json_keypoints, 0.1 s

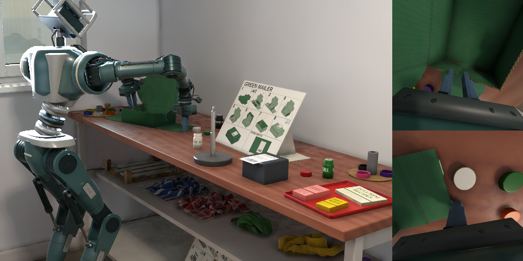R 493 -309 14, -1 -4 -100, 8 -100 4, 0. L 508 90 77, 26 1 -96, -96 -8 -26, 21. Base. Camera -1302 -2071 577, 71 67 -22, 69 -73 1
{"right": {"points": [493.6, -304.6, 133.7, 491.8, -299.1, 13.4, 493.5, -319.0, 14.2]}, "left": {"points": [476.8, 88.1, 192.6, 488.5, 88.1, 71.4, 528.1, 91.4, 82.3]}, "base": [0.0, 0.0, 0.000]}

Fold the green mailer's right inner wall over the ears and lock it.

{"right": {"points": [495.5, -298.6, 147.7, 493.4, -292.0, 27.5, 495.1, -312.2, 28.1]}, "left": {"points": [480.8, 89.9, 176.4, 488.1, 90.3, 54.7, 530.1, 93.7, 65.0]}}
